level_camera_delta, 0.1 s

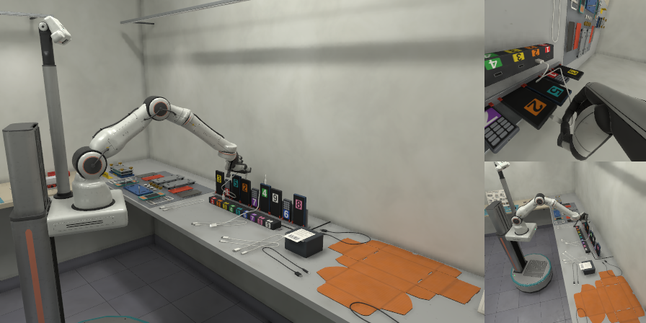R 24 568 2081, 74 47 49, -63 22 74, 0, tips 24 56 155, 26 74 157, 9 63 90, -15 61 80, -31 59 73. Base. Camera 1538, 0 24 97, 100 1 0

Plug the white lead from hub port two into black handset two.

R495500494513497489500t501505497i501495497m500500500r500500500l501500500 B500500500
